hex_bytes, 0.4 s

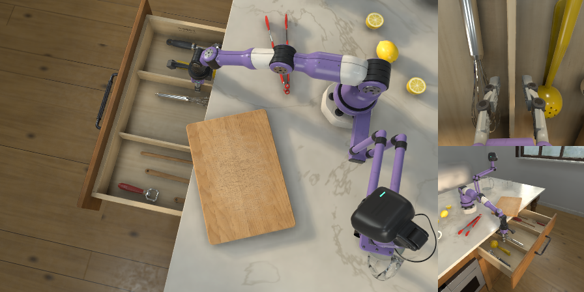R -78 1105 504, -7 100 6, 17 -5 98, 31. Camera 1161, -1 97 24, 100 1 0

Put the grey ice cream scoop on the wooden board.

8DF99760E7948DC82C9E1
